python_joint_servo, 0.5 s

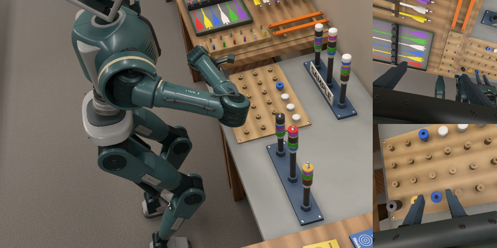R joints 73 27 -96 127 -138 93 101, 382 -51 856, 48 1 -88, 0 -100 -2, 44. L joints 136 38 -123 69 -57 101 -156, 507 303 1176, 0 0 -100, 0 -100 0, 110. Torso joints 362. Base. Camera 139 -1327 2049, 3 70 -72, 97 -20 -16
right.servo_j([1.283, 0.469, -1.678, 2.220, -2.413, 1.626, 1.767])
right.gripper.move(0.044)
left.servo_j([2.379, 0.662, -2.149, 1.207, -0.993, 1.770, -2.721])
left.gripper.move(0.110)
torso.move(0.362)
base.move(0.000, 0.000, 0.000)

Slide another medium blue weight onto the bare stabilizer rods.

right.servo_j([1.225, 0.464, -1.730, 2.176, -2.499, 1.579, 1.772])
